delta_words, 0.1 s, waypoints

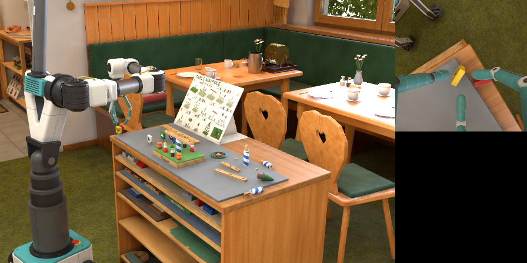R -404 793 2471, 0 100 0, 47 0 88, 41, tips 0 -27 199, 23 13 199, -23 13 199. Base. Camera 1628, 0 32 95, 100 0 0

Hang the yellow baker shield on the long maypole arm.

R down 24 cw 1 close 8t500503500i496498500m504498500 B500500500
